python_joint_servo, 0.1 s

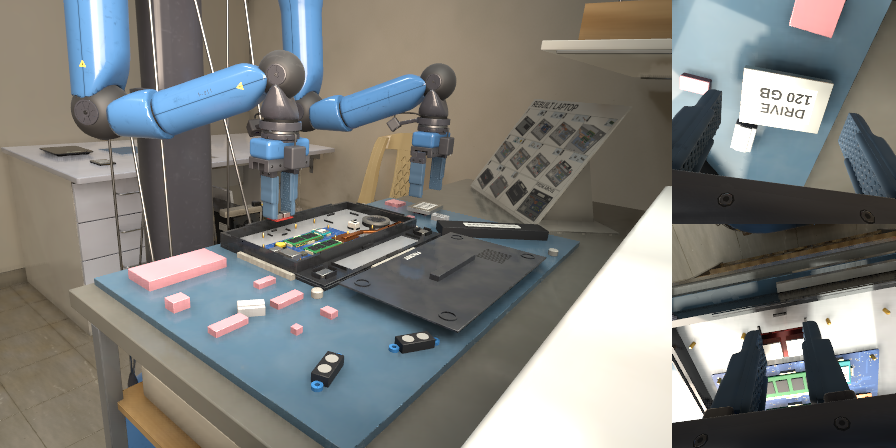R joints -34 -10 121 0 -110 34, 313 -57 62, 0 0 -100, -1 100 0, 31. L joints 16 -3 114 0 -111 -10, 395 304 67, 1 0 -100, -10 99 0, 94. Torso joints 751. Base. Camera 879 -573 277, -62 73 -30, 75 66 5
right.servo_j([-0.597, -0.182, 2.103, 0.001, -1.923, 0.590])
right.gripper.move(0.031)
left.servo_j([0.275, -0.057, 1.998, 0.001, -1.934, -0.172])
left.gripper.move(0.094)
torso.move(0.751)
base.move(0.000, 0.000, 0.000)

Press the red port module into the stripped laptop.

right.servo_j([-0.599, -0.190, 2.087, 0.001, -1.899, 0.591])
right.gripper.move(0.000)
left.servo_j([0.273, -0.057, 1.968, 0.001, -1.904, -0.170])
left.gripper.move(0.088)
